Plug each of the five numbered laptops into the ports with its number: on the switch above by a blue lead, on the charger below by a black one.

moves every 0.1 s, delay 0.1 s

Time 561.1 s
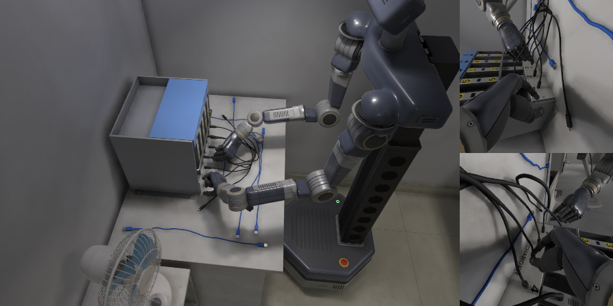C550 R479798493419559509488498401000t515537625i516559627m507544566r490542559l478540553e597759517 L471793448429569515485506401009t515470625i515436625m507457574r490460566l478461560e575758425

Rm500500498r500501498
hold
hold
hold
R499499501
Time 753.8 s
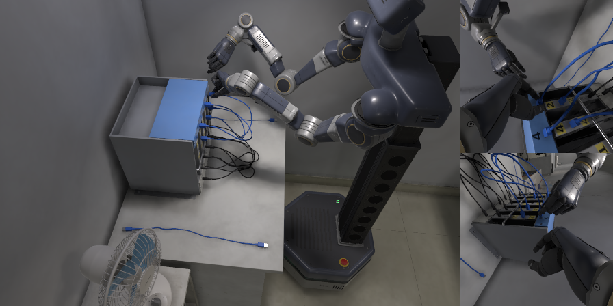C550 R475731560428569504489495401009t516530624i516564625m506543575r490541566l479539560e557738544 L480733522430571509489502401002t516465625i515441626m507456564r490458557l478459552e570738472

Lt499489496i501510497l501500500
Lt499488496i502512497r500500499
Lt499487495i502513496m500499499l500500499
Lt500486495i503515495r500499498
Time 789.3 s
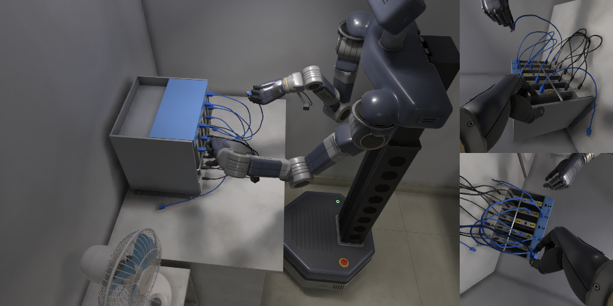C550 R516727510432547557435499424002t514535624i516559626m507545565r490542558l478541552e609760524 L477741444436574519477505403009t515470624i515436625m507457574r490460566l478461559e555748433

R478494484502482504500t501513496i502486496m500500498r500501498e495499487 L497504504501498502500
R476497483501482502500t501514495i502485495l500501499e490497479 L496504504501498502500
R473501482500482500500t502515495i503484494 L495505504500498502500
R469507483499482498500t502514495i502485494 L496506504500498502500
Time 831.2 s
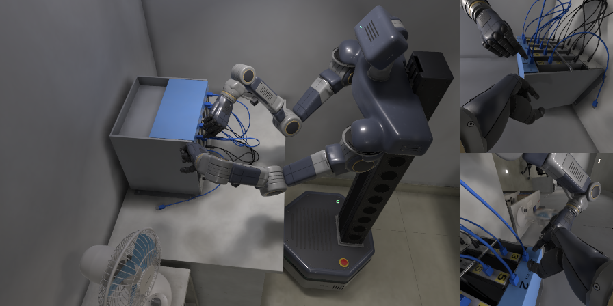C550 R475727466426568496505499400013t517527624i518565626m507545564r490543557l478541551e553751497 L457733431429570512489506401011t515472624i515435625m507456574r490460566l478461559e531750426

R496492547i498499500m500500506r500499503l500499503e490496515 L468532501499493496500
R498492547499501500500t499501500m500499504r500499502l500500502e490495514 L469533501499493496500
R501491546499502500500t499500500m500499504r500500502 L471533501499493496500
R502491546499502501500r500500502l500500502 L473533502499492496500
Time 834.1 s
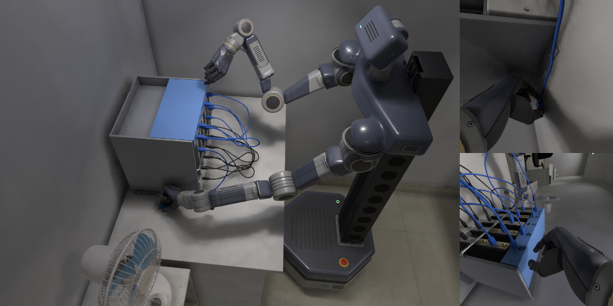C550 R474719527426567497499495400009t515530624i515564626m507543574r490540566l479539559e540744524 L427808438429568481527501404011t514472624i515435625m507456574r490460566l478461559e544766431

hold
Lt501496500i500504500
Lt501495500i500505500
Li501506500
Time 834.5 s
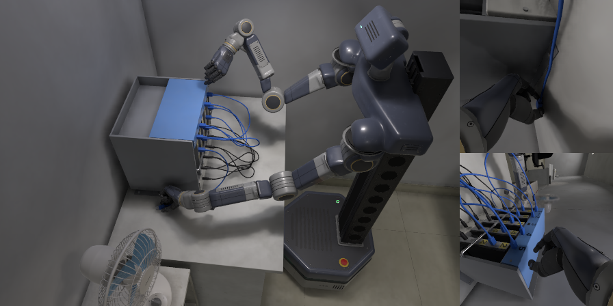C550 R474719527426567497499495400009t515530624i515564626m507543574r490540566l479539559e540744524 L427808438429568481527502404008t514470624i515436626m507456574r490460566l478461559e544766431

Lt501495500i501507500
Lt501496500i501508499
L501502499t500496500i501509499
Lt501500500i501507499
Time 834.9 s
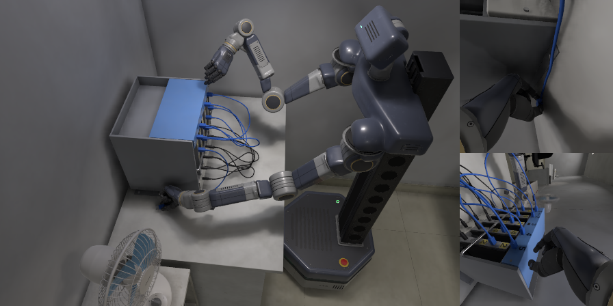C550 R474719527426567497499495400009t515530624i515564626m507543574r490540566l479539559e540744524 L427807438429568481527502404003t514466625i515439627m507456574r490460566l478461559e544766431

Lt501495498i502509497m500500499r500500499
Lt502489496i503514495m500500497r500500497l501499498
Lt502484495i503517494
Lt502486495i503517494m500500497r500500497l501499497
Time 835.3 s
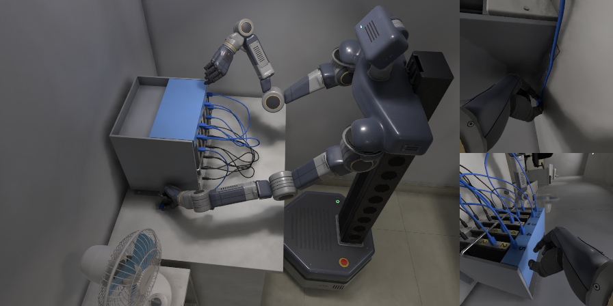C550 R474719527426567497499495400009t515530624i515564626m507543574r490540566l479539559e540744524 L427807438429568481527502404001t515465624i516441626m507456573r490460564l479461558e543766431

L502502499m500500497r500500497
L502501499t501487496m500500497l500500498
L502498499m500500497r500500497l500500498
L502494500
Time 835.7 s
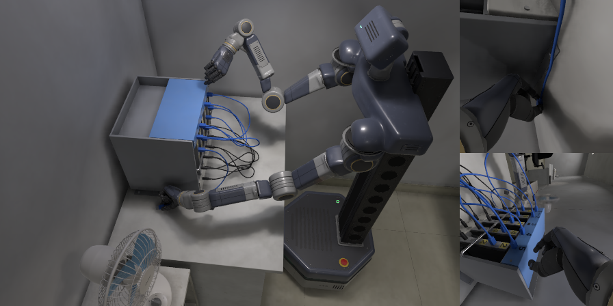C550 R474719527426567497499495400009t515530624i515564626m507543574r490540566l479539559e540744524 L427807438429568481527502404001t515465624i516441626m507456569r491460561l479460555e543766431

L502487500t502488496i502514495m500500497r500500497l500499498
L501483500t501492498i500509497m500500497l500499498
R502499501 L501488501t501494498i500508497m500500497r499499498
Lm500499498
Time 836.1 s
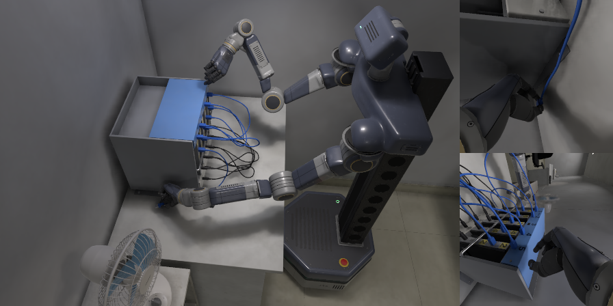C550 R474719527426567497499495400009t515530624i515564626m507543574r490540566l479539559e540744524 L427802438429568481527501404002t515466624i516441626m507456565r490460558l479459553e544766432

L501499500t501493498r499498500
Li501507498m500500501
hold
hold
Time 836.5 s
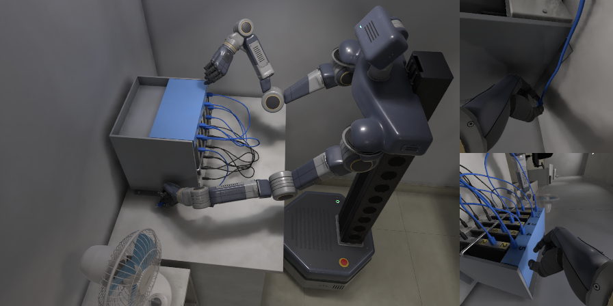C550 R474719527426567497499495400009t515530624i515564626m507543574r490540566l479539559e540744524 L427802438429568481527501404003t515466624i516442626m507456565r490458558l478459552e544766432

R501498500 L502497500e498496503
R501492500e500493499 L502492500e498490503
R502485500e500485499 L501485501e498483501
R502479500e500480500 L501478500e498479500
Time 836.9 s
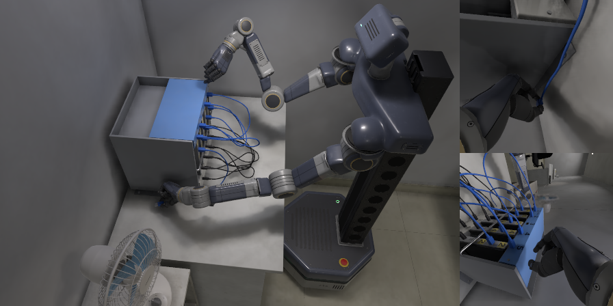C550 R474717527426567497499495400009t515530624i515564626m507543574r490540566l479539559e540742523 L427800438429568481527501404003t515466624i516441626m507456565r490458558l478459552e544764433

R502474500e498476501 L501473500e498478500
R501476500e499478501 L501476500e498479499
R501480500e500481500 L501480500e499479499
R501480500e500481500 L501480499e499479499
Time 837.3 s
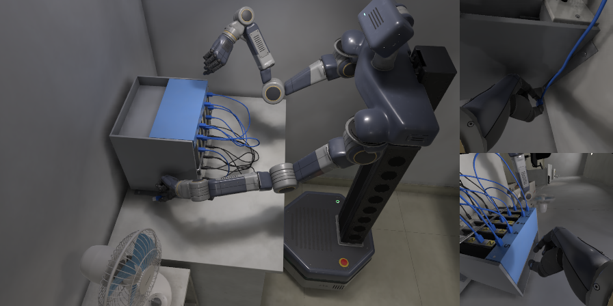C550 R474707527426567497499495400009t515530624i515564626m507543574r490540566l479539559e540732523 L427790438429568481527501404003t515466624i516441626m507456565r490458558l478459552e543756433

R501480500e500481500 L501480500e499479500
R501481500e500482501 L502480500e499479500
R502480500e501481501 L502479500e499479500
R502481500e501481500 L501480500e498478499
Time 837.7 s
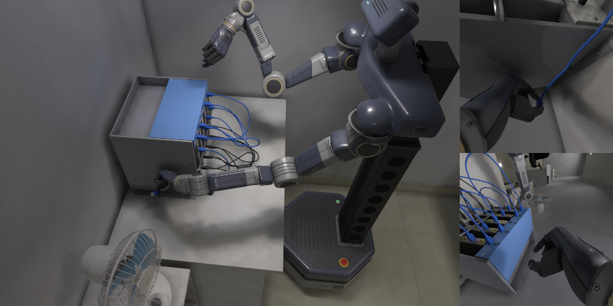C550 R474698527426567497499495400009t515530624i515564626m507543574r490540566l479539559e540724524 L427781438429568481527501404003t515466624i516441626m507456565r490458558l478459552e543747433

R501483500e501483499 L501483500e498478499
R501489500e502488499 L501488500e498481499
hold
hold
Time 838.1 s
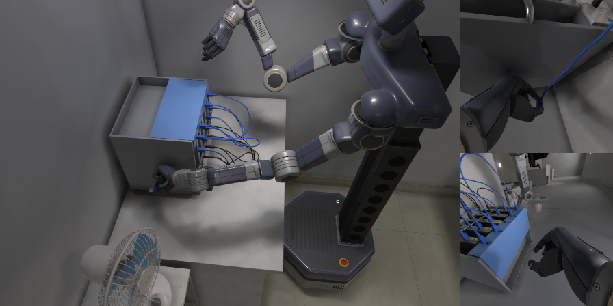C550 R474692527426567497499495400009t515530624i515564626m507543574r490540566l479539559e540716523 L427775438429568481527501404003t515466624i516441626m507456565r490458558l478459552e543738433

hold
hold
hold
R504499502 L505486498500501500500
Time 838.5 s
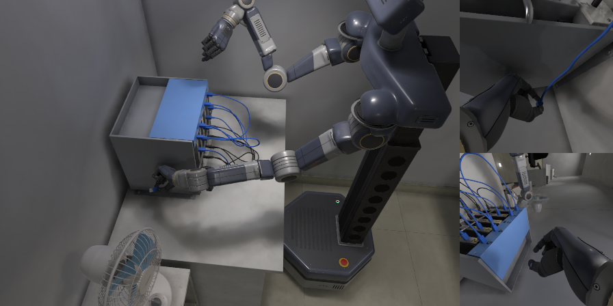C550 R474692527426567497499495400009t515530624i515564626m507543574r490540566l479539559e540716523 L427775438429568481527501404003t515466624i516441626m507456565r490458558l478459552e543738432

R507501504500500499500 L510473496500502499500
R510503506500499498500 L518463493501503498500
R512505507500499498500e503508515 L526458491501503498500t501491498i501508498
R511506507500499498500e505513523 L533459492500504498500t502490497i502510497m500500499
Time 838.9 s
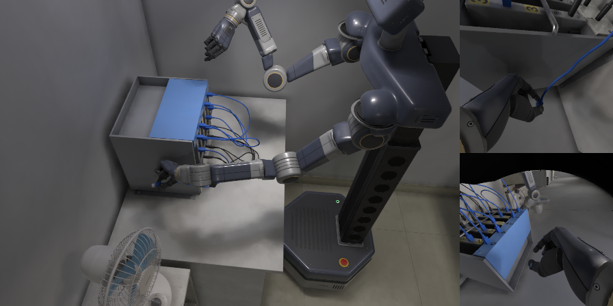C550 R476693529427568496500495400009t515530624i515564626m507543574r490540566l479539559e541717524 L432762435430569484523502403002t515466624i516441626m507456565r490458558l478459552e545740432

R510507506e505511521 L539462495500505498500t502489497i502511497m500499498r500499499l500499499
R508508506500500498500e505510514 L542465498500505499500t502488496i502513495
R506508505e505508509 L543468501500505499500t502487496i502515495r500499498
R504509503e505508507 L544471507501505499500t502485495i503516494m500500499
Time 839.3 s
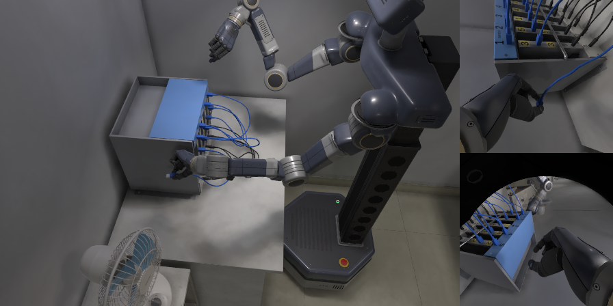C550 R480697532429570496500495400009t515530624i515564626m507543574r490540566l479539559e543722532 L450746434430571489517501401002t515465624i516442626m507455564r490457557l478458552e550744432

R502510503500501500500e506509507 L544472513501505499500i503515495l500500499
R501511503e507510507 L543474519500505499500
R500511502500501500500e507510506 L540475525500505499500
R498512502e508512508 L537477531500505499500
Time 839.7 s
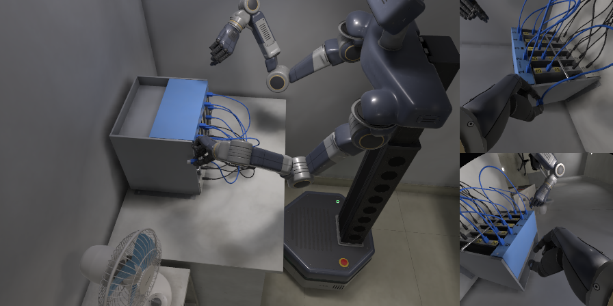C550 R481702533429571497499495400009t515530624i515564626m507543574r490540566l479539559e546726535 L469734440430571494509501400002t515465624i517442626m507455563r490457556l478458551e555748433

R498513502500502501500e510512509 L533479536500505499500
R497513501e510512505 L529482541500505499500
R497513500499502501500 L525485545501505500500t502487496i501513495
R496514500500502501500 L518490548501506500500t501492498i500509497
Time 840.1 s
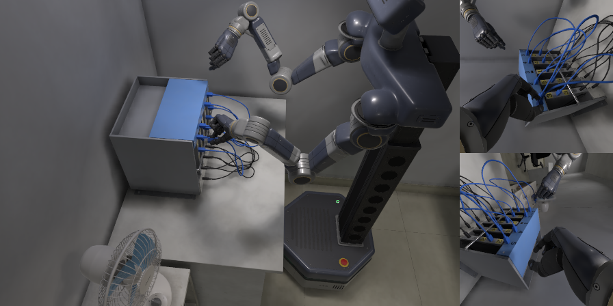C550 R479708533429570499496495400009t515530624i515564626m507543574r490540566l479539559e550731538 L482726457430571499502501400002t515465624i517442626m507455563r490457556l478458551e558749437

R496513500500502502500 L512494550500506500500t501493498i500507498m500500501r500500501l501500501
R497514500 L506501551500505500500
R497514501500502501500 L500508549500505499500m500501502l501501501e504498515
R498512501501502501500 L494515541500505499500i501509497r500500501e504499512
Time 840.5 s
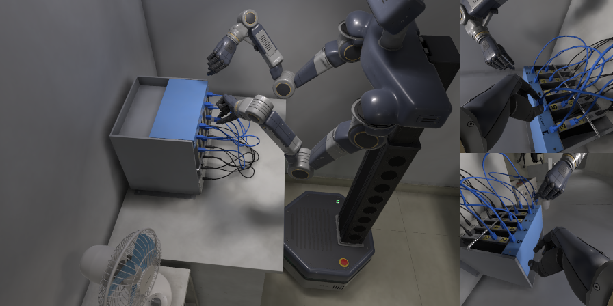C550 R476715534427569501493494400009t515530624i515564626m507543574r490540566l479539559e554737537 L486726482431572506493501400002t515466624i516441626m507455564r490457557l478458552e560748445

R499510501 L490519531501504499500t502491497i502510497
R499507500500501501500 L489518519501503499500t502489496i502512496m500499499r500500499
R499505499 L492513510t502487496i502512496l500499499
L496507503t502489497i501511497m500499498
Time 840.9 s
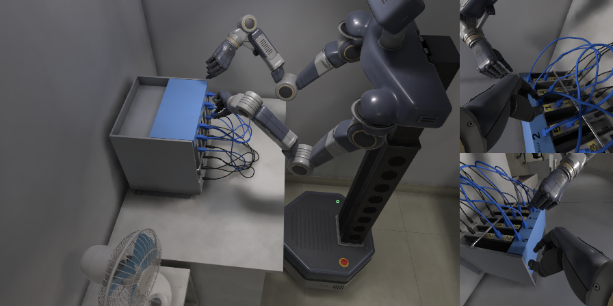C550 R475719534427568502492495400009t515530624i515564626m507543574r490540566l479539559e556739536 L482733492433573509489501401002t515465624i516441626m507455564r490457557l478459552e561748446

Lt501493498i500507498m500500499
Li501507498m500501500r500500501l501500501
Lm500501501
Lm500500502l501501501
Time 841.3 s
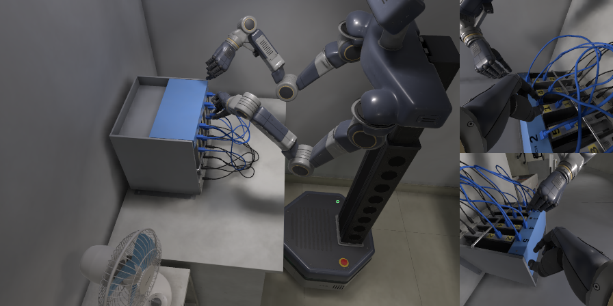C550 R475719534427568503492495400009t515530624i515564626m507543574r490540566l479539559e557739536 L481734493432573509489502401002t515466624i516441626m507455563r490457557l478458551e561748446

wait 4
L501499499
hold
hold
L495498499504501498500
L491496499507501496500
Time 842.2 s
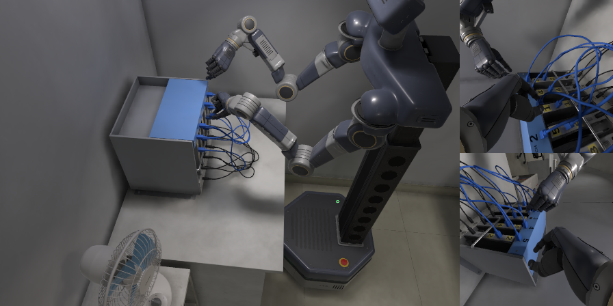C550 R475719534427568503492495400009t515530624i515564626m507543574r490540566l479539559e557739536 L481734493432573509489502401003t515466624i516441626m507455565r490457557l479459552e561748446

L492497499505500497500
L495499500
L496499500
R502499500 L496499500
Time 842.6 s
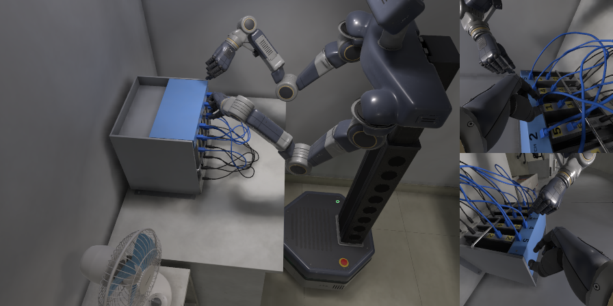C550 R475719534427568503492495400009t515530624i515564626m507543574r490540566l479539559e557739536 L477734493436575515488509401003t515466624i516441626m507455565r490457557l479459552e558746447

L496500500
L496500500
Lt501492498i501508498
Lt501490497i501510497m500500499
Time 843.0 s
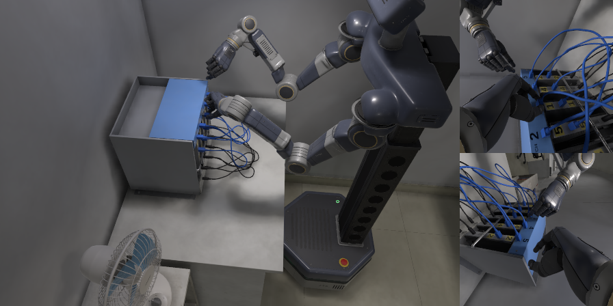C550 R476719534426568503492495400009t515530624i515564626m507543574r490540566l479539559e557739536 L476734493436575515488509401003t516466624i516441626m507455565r490457557l479459552e557746447

Lt501489497i502511496r500500499l500499499
Lt501488496i502513495m500500498
Lt501486495i502514495
Lt501484495i502515495
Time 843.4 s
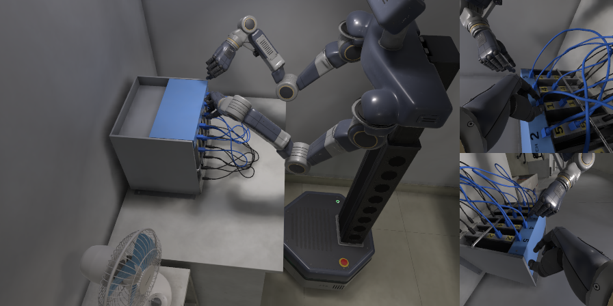C550 R476719534427568503492495400009t515530624i515564626m507543574r490540566l479539559e557739536 L476733493436575515488509401002t516466624i516442626m507455564r490457557l478458551e557746447

Lt501485495r500499499
hold
hold
L497499499500501501500t501483494i502518493
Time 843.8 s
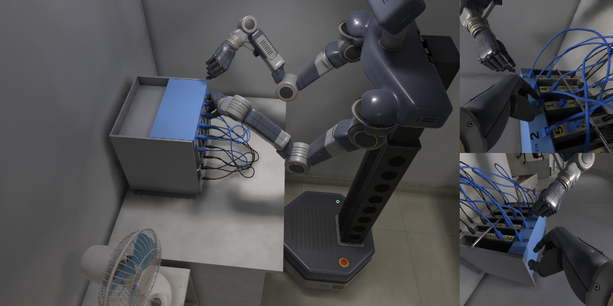C550 R476719534427568503492495400009t515530624i515564626m507543574r490540566l479539559e557739536 L476733493436575515488509401002t516465624i516442626m507455563r490457556l478458551e557746447

L495499499500502501500t501479492i503521491
L495500499500503500500t502479492i504522491
L495499499501503500500
L493499499501502501500
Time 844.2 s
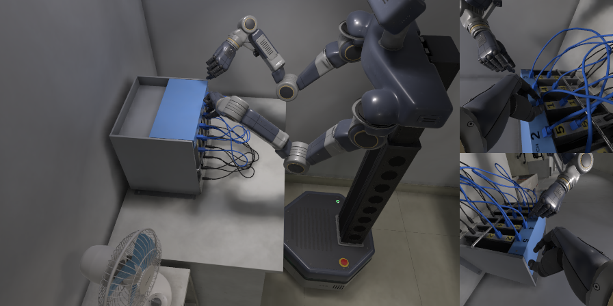C550 R476719534426568503492495400009t515530624i515564626m507543574r490540566l479539559e557739536 L474733493436575518483509402001t517465624i517442626m507455563r490457556l478458551e555745447

L493500499500502501500
L492500499500502500500
L491500499500501500500
L491500499
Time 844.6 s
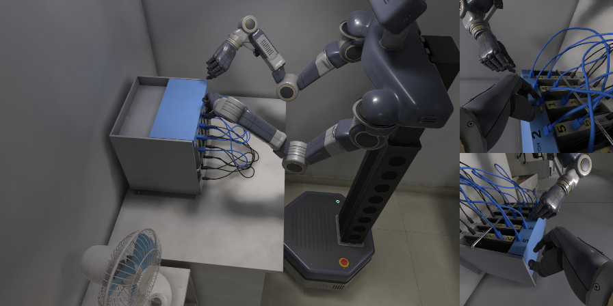C550 R476719534426568503492495400009t515530624i515564626m507543574r490540566l479539559e557739536 L473733493437575520480509402001t518465624i518442626m507455563r490457556l478458551e554744446

L491500499500500501500
Lt498480492
Lt498480493i502523490
hold
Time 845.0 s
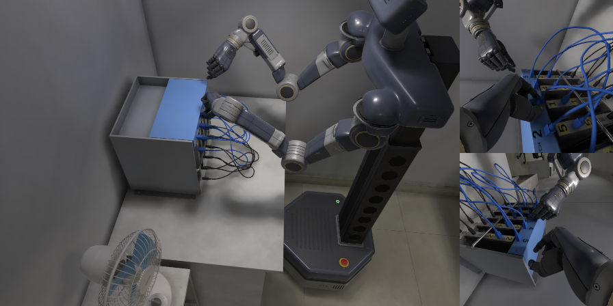C550 R476719534426568503492495400009t515530624i515564626m507543574r490540566l479539559e557739536 L472733494437575520479509403001t519464624i517442626m507455563r490457556l478458551e553743447

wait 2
Rt500496501i500504500 L498500499
Rt500487501i500513500 L502500499t498486495i502517493
Rt500488500 L502499499t500495498i501506498
Lt501501500i500499500
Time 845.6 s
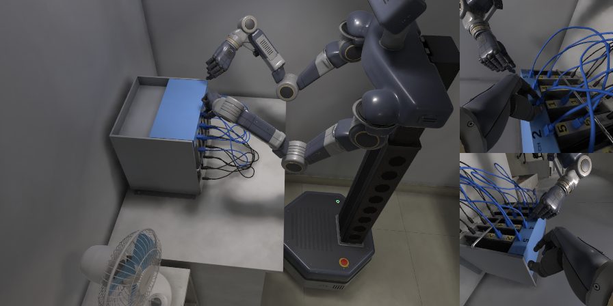C550 R475719534427568503492495400015t515525625i515569626m507543574r490540566l479539559e557739536 L473733494437575520480509402001t518464624i516441626m507455563r490457556l478458551e554743446

Lt501502500i500498500
Lt501503500i500498500
Lt500504500i500497500
hold
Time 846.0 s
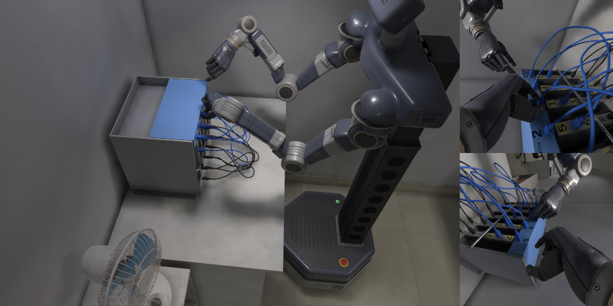C550 R475719534427568503492495400028t515517624i515577626m507543574r490540566l479539559e557739536 L473733493437575520480509402005t519467624i516438626m507455563r490457556l478458551e554744446

Lt500501500i500497499m500500502r500501501l500501501
Lt498500500m500500504r500500503l500500503
Lt497500500i499499499m500501504r500501504l500501504
L502499500t497501500i499500500m499501507r500504505l501503504
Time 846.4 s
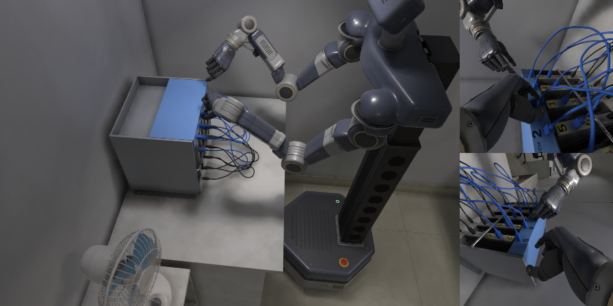C550 R475719534427568503492495400028t515517624i515577626m507543574r490540566l479539559e557739536 L473733493436575520480509402009t518469624i516435625m507455566r490457558l478459553e554744446

L505495499m499500504r500502506l501502505
L509489499i500501500m499499504
L517485498m500500502r500499503
R504499500500501500500 L524484493500499500500t499506501i500496500m500500502r500500502l500500502
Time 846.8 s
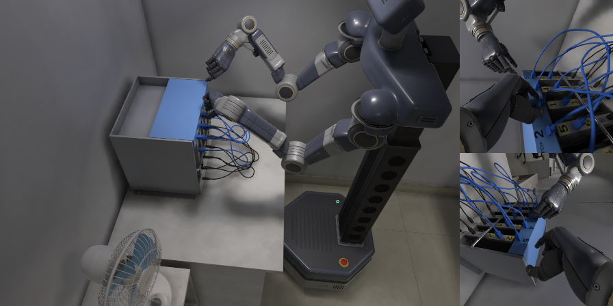C550 R475719534427568503492495400028t515517624i515577626m507543574r490540566l479539559e557739536 L475730493436575520480509402009t516470624i515435625m506456571r490459564l479461558e554744447

R516501502500505500500 L522488476500495500500t499513501i500488500m500500502l500500501
R529503505500509499500 L517493459499491501500m500500502e510509492
R535505506500511498500 L516497451499489501500t500508500e512511490
R534506506500511498500 L518499450499488501500
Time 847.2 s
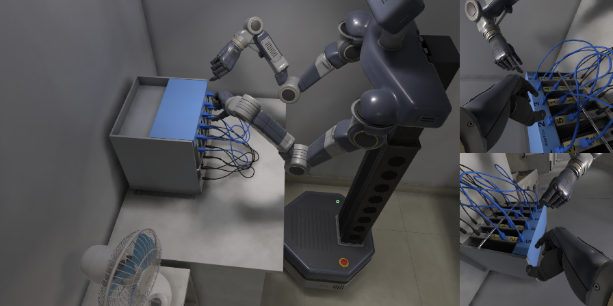C550 R482720536427568508484495401028t515517624i515577626m507543574r490540566l479539559e561743535 L483726483435574515487508401024t515480625i515426625m506456573r490460566l479461560e557747444

R532506506500511498500 L518501451499487500500
R532507506499512498500 L518501452499487500500
R532507506499512499500 L518501452498487501500
R532506506500511499500 L519501453498487501500
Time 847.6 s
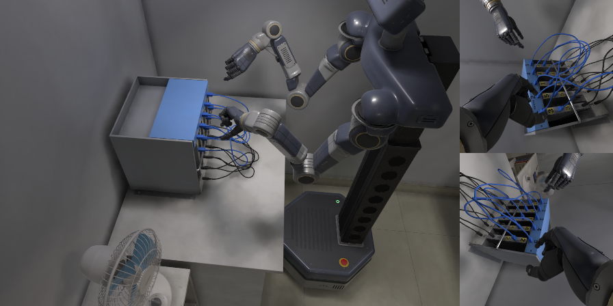C550 R497723539432570520467494406028t515517624i515577626m507543574r490540566l479539559e571750534 L491726461432573501506507400028t515483625i515423625m506456574r490460566l479461559e564752438

R530505505500510499500 L518501458499488501500
R526505504500508499500 L516501464499490501500
R519504503500506499500 L511501473499492500500
R513502503500505499500 L507501482499494500500
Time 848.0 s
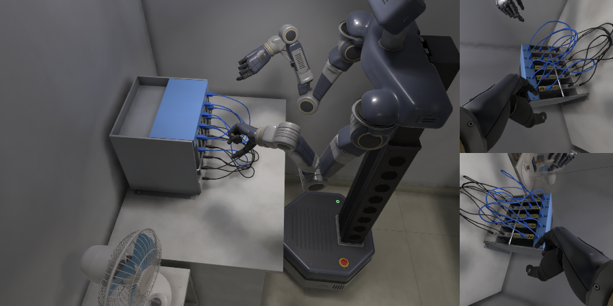C550 R511726542437571531452495413028t515517624i515577626m507543574r490540566l479539559e582756532 L499726440432572486525506403028t515483625i515423625m506456574r490460566l479461559e570755433

R507501501 L504501491
hold
hold
L501499500
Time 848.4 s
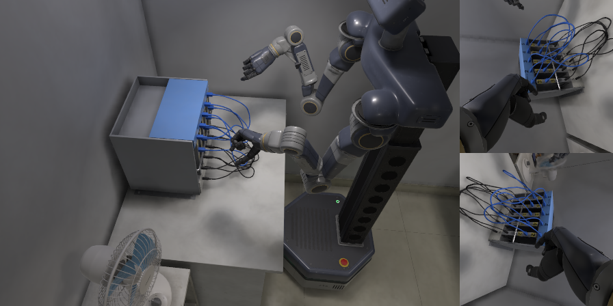C550 R513727543438571533449495414028t515517624i515577626m507543574r490540566l479539559e584756532 L500727436432572483529505404028t515483625i515423625m506456574r490460566l479461559e571756432

hold
hold
hold
hold
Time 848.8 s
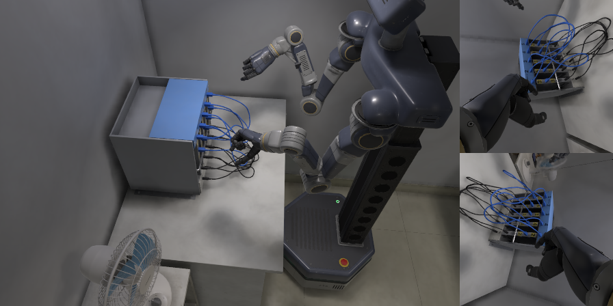C550 R513727543438572533449495414028t515517624i515577626m507543574r490540566l479539559e584756532 L500727436432572483529505404028t515483625i515423625m506456574r490460566l479461559e571756433

hold
hold
hold
hold
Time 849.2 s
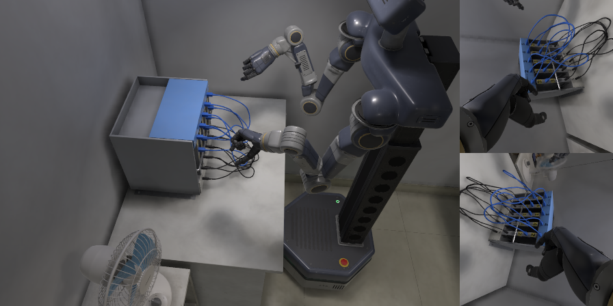C550 R513727543438572533449495414028t515517624i515577626m507543574r490540566l479539559e584756532 L500727436432572483529505404028t515483625i515423625m506456574r490460566l479461559e571756433

done
